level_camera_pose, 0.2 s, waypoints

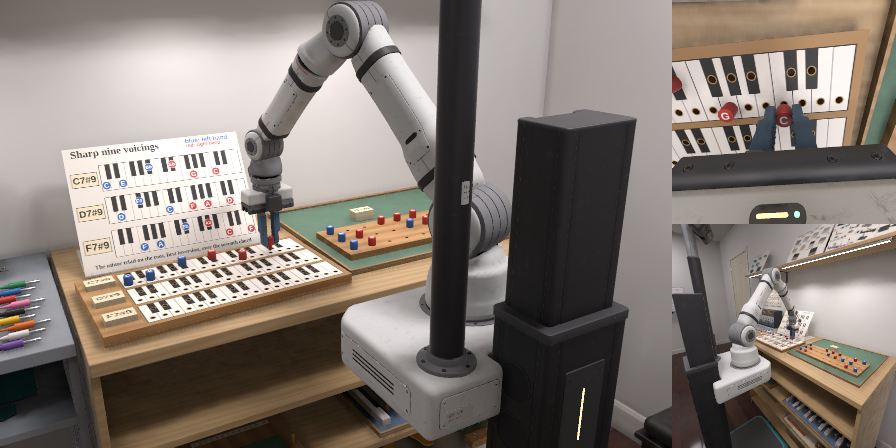R -165 526 1425, 0 100 -1, 86 0 51, 17. Base. Camera 586, -1 33 94, 100 2 0
R459632606500600499586500551017 B500500500

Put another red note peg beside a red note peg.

R459633606500600499586500551000
